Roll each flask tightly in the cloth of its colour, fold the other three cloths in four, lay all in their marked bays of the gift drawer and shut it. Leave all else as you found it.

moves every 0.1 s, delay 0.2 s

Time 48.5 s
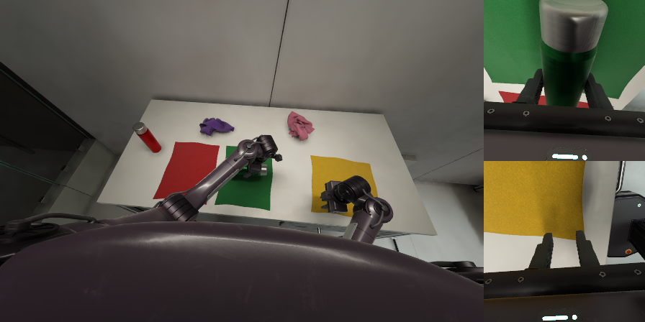C560 R586677300501600508491508401032e545622225 L505675337467594504490501400055e457614276 E505560

L499513499
L500506499
hold
L499499499
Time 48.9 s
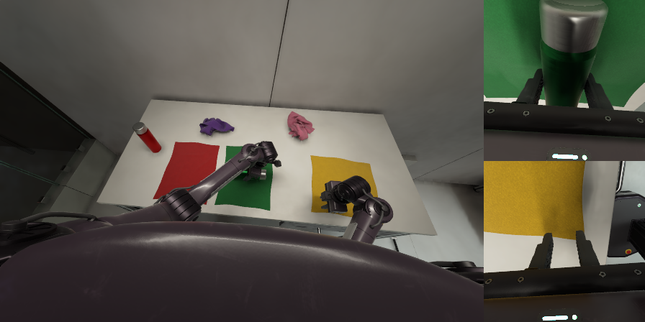C560 R587676300501600508491508401032e546622225 L505683337466594504489500401055e458613277 E505560

hold
hold
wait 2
L497499499
L497500499
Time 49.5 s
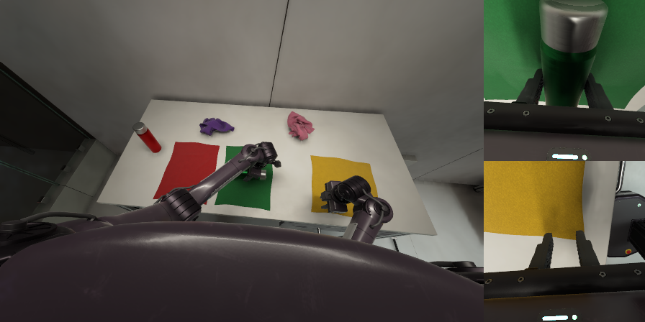C560 R587677300501600508491508401032e546622225 L505683337466594504489500401055e458613277 E505560

hold
hold
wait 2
L499500499
L498501499
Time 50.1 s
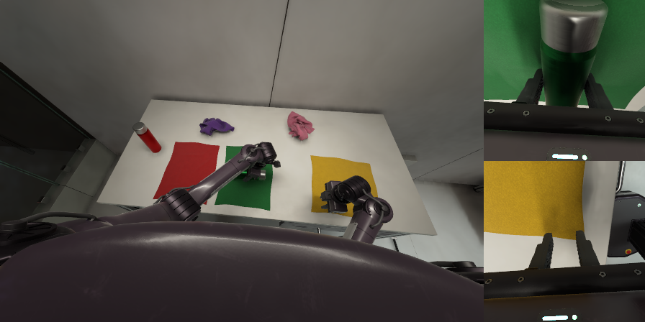C560 R587677300501600508491508401032e546622225 L504683337466594504489500401055e457613277 E505560

L498501499
L498501499
L498501500
L499501499
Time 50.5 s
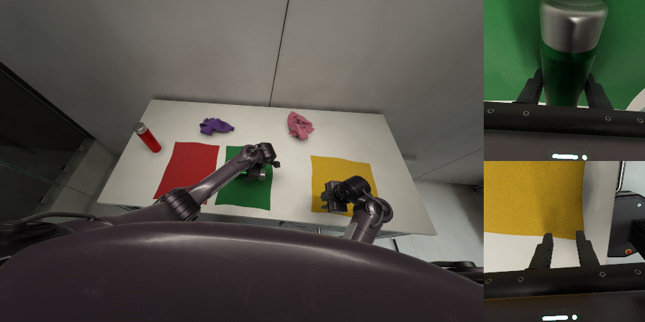C560 R587677300501600508491508401032e546622225 L504684337466594504489500401055e457613277 E505560

L499502499
L499499499
hold
hold
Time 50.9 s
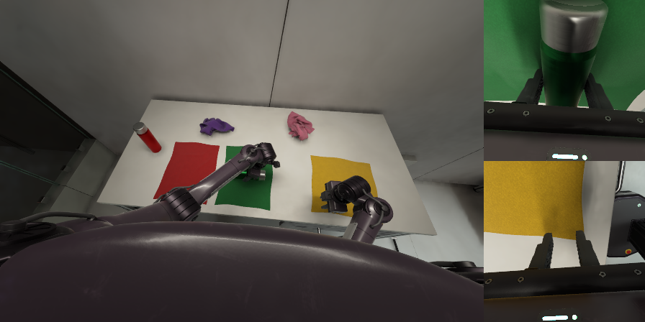C560 R587677300501600508491508401032e546622225 L504685338466594504489500401055e457613278 E505560

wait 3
L499498499500500500517
L498499499
L499499499
L499499499500499500500
